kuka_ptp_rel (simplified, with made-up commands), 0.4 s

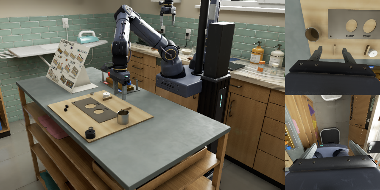R joints -41 10 -3 90 -15 92 39, 348 -80 367, 0 0 -100, 0 -100 0, 110. L joints 57 35 -74 90 50 67 -54, -51 645 113, 1 3 -100, 100 -7 1, 67. Torso joints 561. Base. Camera -947 1272 563, 70 -60 -38, -65 -76 1

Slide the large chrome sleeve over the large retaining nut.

R: PTP_REL {A1 0.09, A2 -0.06, A3 -0.05, A4 0.13, A5 0.01, A6 -0.12, A7 -0.11}
L: PTP_REL {A1 18.30, A2 7.90, A3 7.38, A4 -15.56, A5 3.95, A6 7.37, A7 -1.78}
L: GRIP(70.4)
